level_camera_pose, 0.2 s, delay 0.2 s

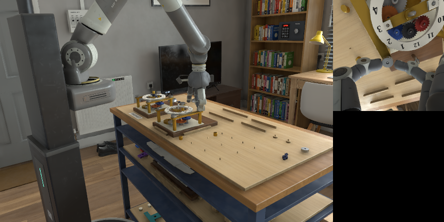R 134 354 1152, 0 100 0, -8 0 100, 24, tips 0 -25 158, 30 121 160, 0 22 160, -30 124 157. Base. Camera 461, -1 30 95, 100 5 0
R534588538500600500492500600024t500500500i500500500m500500500r500500500 B500500500

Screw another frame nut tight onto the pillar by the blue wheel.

R534588538500600500505500600014t500503499i500504496m500495500
